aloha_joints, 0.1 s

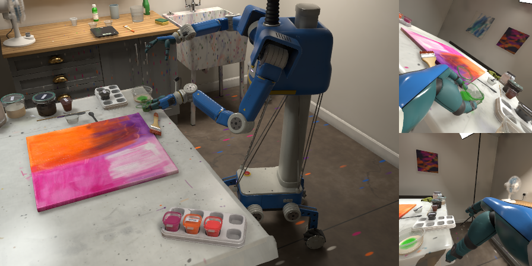R joints 22 79 -25 117 43 -27 84, 613 -255 163, 42 60 -68, 91 -24 34, 96, tips 15 -12 123, 21 106 124, 4 106 125. L joints 21 13 -39 98 -51 -75 151, 650 93 35, 94 -24 -26, -26 -97 -3, 23, tips 15 -21 124, 14 -72 125, 6 -45 63. Torso joints 580. Base. Camera 454 1830 907, -3 -86 -51, -100 4 -2
[0.369, 0.224, -0.681, 1.714, -0.882, -1.310, 2.635, 0.24, 0.015, -0.021, 0.124, 0.014, -0.072, 0.125, 0.006, -0.045, 0.063, 0.390, 1.380, -0.433, 2.045, 0.750, -0.466, 1.461, 1.00, 0.015, -0.012, 0.123, 0.021, 0.106, 0.124, 0.004, 0.106, 0.125, 0.580, 0.000, 0.000, 0.000]

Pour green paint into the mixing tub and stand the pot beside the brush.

[0.369, 0.223, -0.680, 1.705, -0.882, -1.305, 2.639, 0.08, 0.019, -0.059, 0.110, 0.021, -0.034, 0.110, 0.006, -0.045, 0.063, 0.392, 1.379, -0.435, 2.044, 0.751, -0.466, 1.460, 1.00, 0.014, -0.013, 0.124, 0.021, 0.106, 0.124, 0.004, 0.106, 0.125, 0.580, 0.000, 0.000, 0.000]
